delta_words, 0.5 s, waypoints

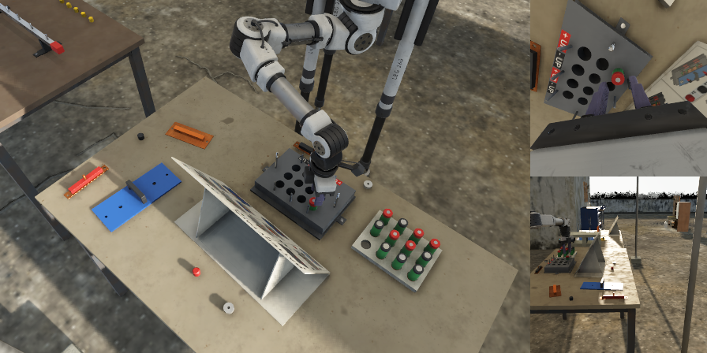R 172 932 614, 0 100 0, 10 0 -100, 38. Base. Camera 1839, 3 81 58, 100 -3 0

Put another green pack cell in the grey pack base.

R right 101 up 31 near 15 tipaway 0 open 1 B500500500
